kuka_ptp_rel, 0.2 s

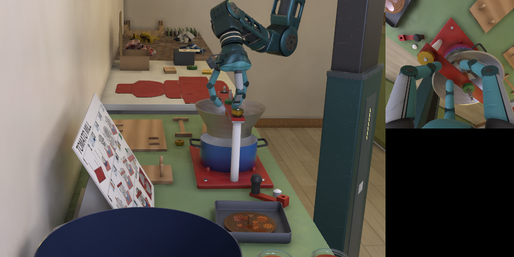R joints -74 8 109 36 -97 126, 114 367 982, 0 1 -100, 76 -64 -1, 45, tips 0 -28 151, 28 16 153, -28 16 152. Torso joints 820. Base. Camera -558 1666 1356, 50 -82 -30, -85 -53 2

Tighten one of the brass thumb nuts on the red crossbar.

PTP_REL {A1 -2.26, A2 -1.00, A3 1.21, A4 -0.84, A5 1.00, A6 1.78}
GRIP(47.7)
SET_thumb({thumb_x 0.0, thumb_y -4.0, thumb_z 0.9})
